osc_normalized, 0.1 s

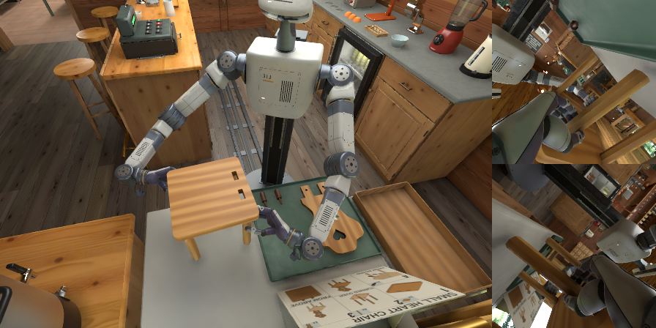R 561 -270 170, 38 92 -5, -92 37 -13, 24, tips 16 27 124, 20 67 126, 4 65 125, -12 63 121, -27 60 109. L 622 17 170, 33 -94 10, 94 33 4, 24, tips 16 -27 124, 21 -66 125, 4 -66 126, -12 -67 122, -27 -61 109. Base. Camera 982 118 916, -63 -19 -76, -28 96 -1

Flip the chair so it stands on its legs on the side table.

[0.004, -0.002, -0.025, 0.000, 0.000, 0.000, 0.81, 0.000, 0.000, 0.000, 0.000, 0.000, 0.000, 0.000, 0.000, 0.000, 0.000, 0.000, 0.000, 0.000, 0.000, 0.000, -0.002, 0.003, -0.026, 0.000, 0.000, 0.000, 0.80, 0.000, 0.000, 0.000, 0.000, 0.000, 0.000, 0.000, 0.000, 0.000, 0.000, 0.000, 0.000, 0.000, 0.000, 0.000, 0.000, 0.000, 0.000]
